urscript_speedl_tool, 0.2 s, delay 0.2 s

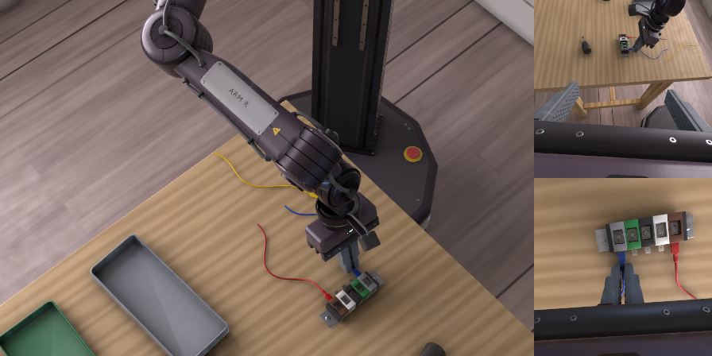R 93 1359 613, 16 96 -22, -81 0 -59, 4. L 406 1083 709, -68 65 -34, -49 -5 87, 110. Camera 1381, -3 87 50, 100 3 0

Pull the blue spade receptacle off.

speedl(in_tool([-0.007, 0.029, -0.001, 0.08, 0.02, -0.29]), a=5) # right
rq_move(255) # right
speedl(in_tool([0.003, -0.004, 0.005, 0.00, 0.00, 0.00]), a=5) # left
rq_move(0) # left
